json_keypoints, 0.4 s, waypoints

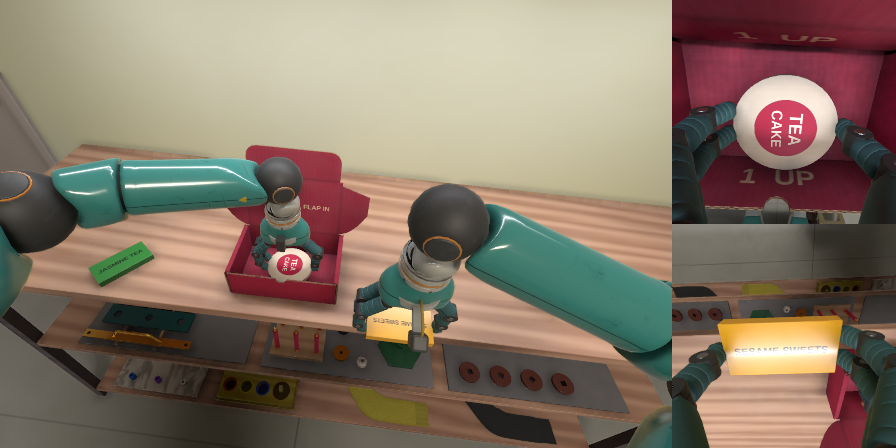R 426 -210 142, 11 0 -99, 0 100 0, 94, tips 0 -59 146, 12 53 146, -12 53 147. L 591 -8 44, 11 0 -99, -1 -100 0, 85, tips 0 54 145, 12 -48 146, -12 -49 146. Base. Camera 174 -112 578, 71 2 -70, 9 -99 6
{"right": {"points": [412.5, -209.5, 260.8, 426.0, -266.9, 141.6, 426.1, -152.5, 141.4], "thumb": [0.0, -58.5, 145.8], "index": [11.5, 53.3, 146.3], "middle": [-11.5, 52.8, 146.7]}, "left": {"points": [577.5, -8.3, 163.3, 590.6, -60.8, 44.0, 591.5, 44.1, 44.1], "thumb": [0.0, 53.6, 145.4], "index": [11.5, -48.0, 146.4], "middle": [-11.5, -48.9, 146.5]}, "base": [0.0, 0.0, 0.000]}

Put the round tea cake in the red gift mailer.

{"right": {"points": [412.6, -209.5, 261.0, 426.1, -259.4, 141.8, 426.2, -159.9, 141.7], "thumb": [0.0, -48.5, 146.6], "index": [11.5, 45.7, 146.8], "middle": [-11.5, 44.8, 147.0]}, "left": {"points": [577.3, -8.0, 137.4, 590.8, -53.4, 18.3, 591.5, 36.7, 18.1], "thumb": [0.0, 42.6, 146.4], "index": [11.5, -40.0, 146.4], "middle": [-11.5, -40.9, 146.5]}, "base": [0.1, 0.1, 0.000]}
